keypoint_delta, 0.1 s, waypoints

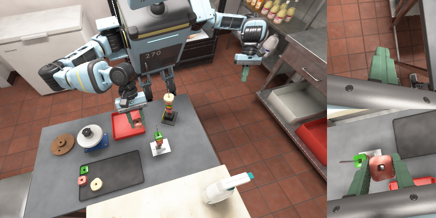R -132 556 329, 14 88 -45, -96 0 -30, 35. L 383 594 599, -3 86 -51, -100 1 8, 0. Base. Camera 824, -4 81 58, 100 5 0

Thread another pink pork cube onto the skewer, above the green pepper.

R528477514499500501508500501 L500500499494501501503501500 B500500500
